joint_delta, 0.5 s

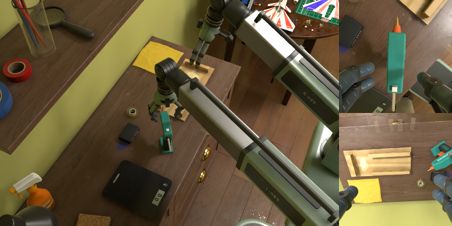R joints 17 108 148 3 -98 -106, 609 -330 347, 18 0 -98, 0 100 0, 107, tips 0 -63 146, 12 62 147, -12 62 147. L joints -26 91 252 0 -91 61, 653 -128 179, 0 0 -100, -83 -56 0, 60, tips 0 39 145, 12 -38 147, -12 -38 147. Torso joints 701. Camera 292 623 1299, 25 -55 -80, -90 -44 2

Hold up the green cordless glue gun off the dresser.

R500500500500500500501t500500500i500500500m500500500 L496464499495538504483t500491500i500509500m500509500
